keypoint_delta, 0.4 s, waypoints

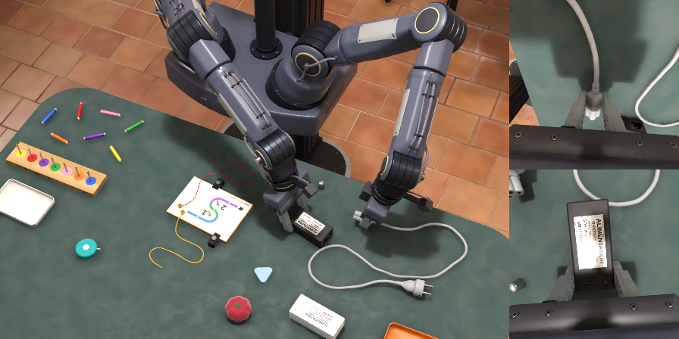R 32 1558 1016, 20 97 -16, -64 0 -77, 50. L 197 1539 1000, -23 97 12, -44 0 -90, 23. Camera 1575, -3 80 60, 100 4 0

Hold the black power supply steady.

R500501500494500492506500507 L448498438514500532500501486
